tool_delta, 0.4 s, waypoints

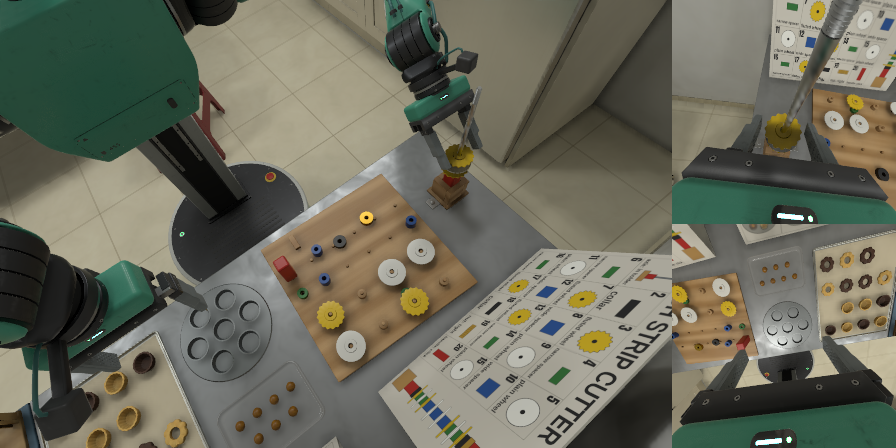R -276 410 66, 0 100 0, -82 0 -58, 110. L 160 553 399, 41 67 -62, -84 0 -54, 63. Camera 1457, -11 90 43, 99 13 0

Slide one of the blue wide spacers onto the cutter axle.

R500500500500500500500 L491517458
